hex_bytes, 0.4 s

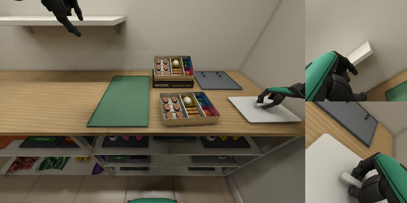R 571 371 378, -1 100 0, -2 0 100, 11, tips 15 35 124, 23 61 125, 7 61 125, -10 41 57, -22 41 51. L -220 35 379, -1 81 59, 1 59 -81, 26, tips 15 -19 125, 15 -75 125, 7 -43 74, -10 -41 66, -21 -39 60. Base. Head 0 34. Camera 400, 0 67 74, 100 0 0

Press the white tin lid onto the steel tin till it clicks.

7FF7FA6C6800800800FFF800800800800800800800800800800800800800800800800800800800800800BAF800800800800800800800800800800800800800800800800800800800800
